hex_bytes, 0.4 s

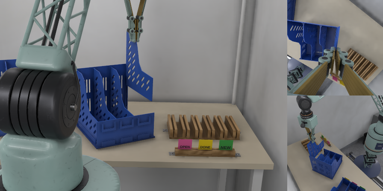R -28 313 1629, 0 100 -1, 89 0 46, 2. Base. Camera 693, 1 33 94, 100 -3 0

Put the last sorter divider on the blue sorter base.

811808A19800800800FFF800800800
